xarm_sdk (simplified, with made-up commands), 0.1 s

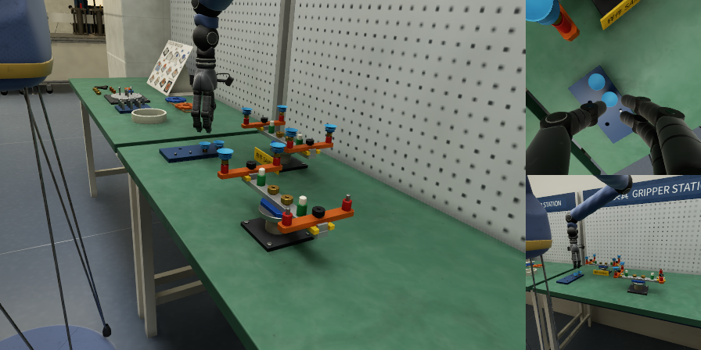R 591 98 113, 1 -1 -100, -60 -80 0, 22, tips 0 -23 177, 15 22 178, -15 22 178. Base. Camera 152 -1046 446, 46 80 -38, 88 -48 6
arm.set_servo_cartesian([591.3, 97.5, 112.6, -179.9, -0.6, -37.2])
arm.set_gripper_position(125)
arm.move_thumb(0.0, -22.9, 176.9)
arm.move_index(15.2, 21.9, 178.1)
arm.move_middle(-15.2, 22.2, 178.1)
base.move(0.0, 0.0, 0.0)

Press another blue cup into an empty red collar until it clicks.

arm.set_servo_cartesian([589.9, 107.1, 103.3, -179.9, -0.4, -36.0])
arm.set_gripper_position(124)
arm.move_thumb(0.0, -23.2, 176.9)
arm.move_index(15.2, 22.1, 178.1)
arm.move_middle(-15.2, 21.9, 178.1)
